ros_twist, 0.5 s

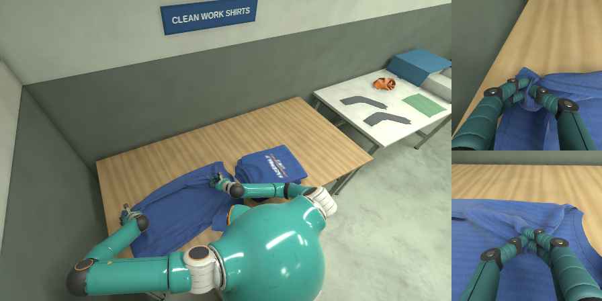R 482 -24 45, 79 16 -59, 20 -98 0, 0, tips 0 -6 146, 12 2 147, -12 6 147. L 496 452 32, 65 28 -70, 24 -96 -16, 1, tips 0 12 146, 12 -4 148, -12 -10 145. Base. Camera -116 265 1099, 55 -34 -76, -48 -88 4

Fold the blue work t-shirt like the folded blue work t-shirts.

right_twist: {linear: {x: -0.008, y: 0.000, z: -0.018}, angular: {x: 0.00, y: 0.00, z: 0.00}}
right_gripper: {position: 0.000}
right_thumb: {thumb_x: 0.000, thumb_y: 0.000, thumb_z: 0.000}
right_index: {index_x: 0.000, index_y: 0.000, index_z: 0.000}
right_middle: {middle_x: 0.000, middle_y: 0.000, middle_z: 0.000}
left_twist: {linear: {x: -0.004, y: -0.001, z: -0.008}, angular: {x: 0.01, y: -0.01, z: 0.01}}
left_gripper: {position: 0.000}
left_thumb: {thumb_x: 0.000, thumb_y: 0.000, thumb_z: 0.000}
left_index: {index_x: 0.000, index_y: 0.000, index_z: 0.000}
left_middle: {middle_x: 0.000, middle_y: 0.000, middle_z: 0.000}
cmd_vel: {linear: {x: 0.000, y: 0.000}, angular: {z: 0.000}}
